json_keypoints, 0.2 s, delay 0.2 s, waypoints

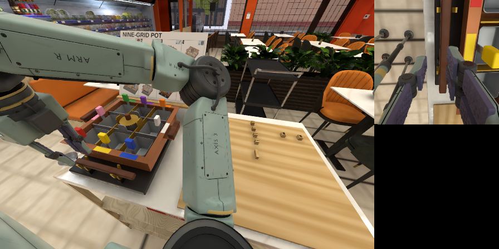R 307 361 1088, 7 0 -100, 99 11 7, 26. Base. Camera 235 31 1344, 71 27 -65, 36 -93 0
{"arm": {"points": [298.6, 361.0, 1207.3, 284.6, 358.2, 1086.0, 329.8, 363.3, 1089.2]}, "base": [0.0, 0.0, 0.000]}

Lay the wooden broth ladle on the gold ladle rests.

{"arm": {"points": [284.3, 358.3, 1228.9, 247.2, 353.1, 1104.5, 345.4, 365.2, 1114.5]}, "base": [0.5, 0.6, 0.000]}
